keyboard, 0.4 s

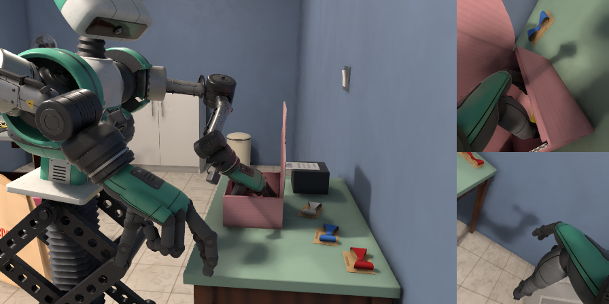R -82 275 497, 0 100 0, 100 0 -10, 96, tips 15 -12 123, 24 105 124, 6 106 125, -10 40 66, -21 39 60. L 68 422 1044, 5 94 34, -100 1 9, 69, tips 15 -7 125, 24 -93 125, 6 -88 125, -10 -43 56, -22 -42 51. Base. Camera 450, 0 25 97, 100 -1 0

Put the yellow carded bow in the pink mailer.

L> d1 f5 z3 thumb -1 10 0 index 2 -11 -1 middle -1 -3 0
